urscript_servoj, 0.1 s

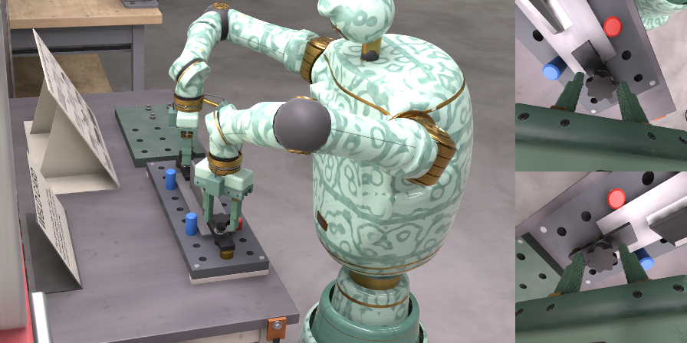R joints 110 58 -102 125 -119 101 -128, 411 -239 91, 0 0 -100, 28 96 0, 50. L joints 125 20 -118 115 126 -75 151, 412 61 91, 1 0 -100, -69 72 -1, 50. Torso joints 275. Base. Camera 837 1432 965, -30 -83 -47, -95 31 6
servoj([1.9152, 1.0088, -1.7798, 2.1887, -2.0843, 1.7668, -2.2337]) # right
rq_move(139) # right
servoj([2.1821, 0.3419, -2.0569, 2.0024, 2.1971, -1.3141, 2.6342]) # left
rq_move(140) # left
set_torso([0.275])
set_base([0.000, 0.000, 0.0000])

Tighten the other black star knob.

servoj([1.9166, 1.0083, -1.7813, 2.1877, -2.0819, 1.7656, -2.2574]) # right
servoj([2.1830, 0.3429, -2.0566, 2.0018, 2.1997, -1.3111, 2.6439]) # left
set_base([0.000, 0.000, 0.0001])
